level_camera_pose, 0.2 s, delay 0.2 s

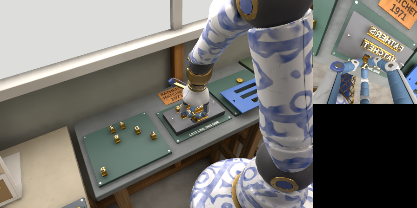R 96 602 565, -1 99 15, 89 -5 44, 15, tips 0 -14 146, 14 8 146, -15 8 146. Base. Camera 665, -4 69 72, 100 6 0
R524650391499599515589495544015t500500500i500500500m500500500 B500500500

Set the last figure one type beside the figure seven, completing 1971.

R525650391499599515589494544000t500506497i487496494m513496494
